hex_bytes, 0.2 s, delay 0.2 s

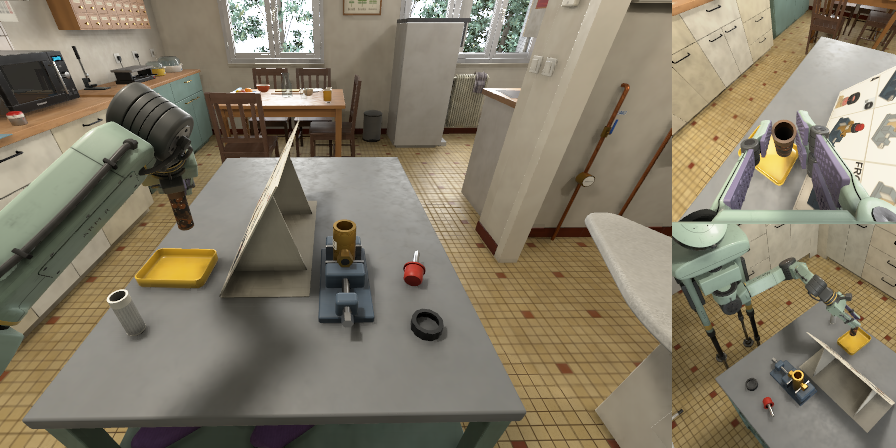R -318 258 529, -39 65 65, 86 2 50, 31. Base. Camera 487, 0 55 83, 100 0 0

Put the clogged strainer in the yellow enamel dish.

70B7A691580A8017E6D4E800800800
